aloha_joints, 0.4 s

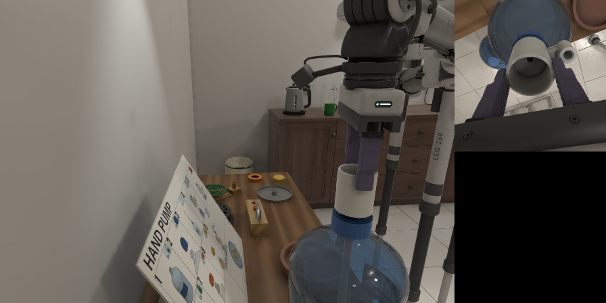R joints -67 105 84 63 79 102 38, 758 350 342, 0 0 -100, -58 -81 0, 51. Torso joints 667. Base. Camera 1105 607 504, -45 -84 -31, -88 48 -2
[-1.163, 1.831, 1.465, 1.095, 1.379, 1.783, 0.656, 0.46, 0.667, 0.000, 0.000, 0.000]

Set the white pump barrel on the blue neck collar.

[-1.161, 1.820, 1.453, 1.096, 1.396, 1.792, 1.011, 0.39, 0.667, 0.000, 0.000, 0.000]
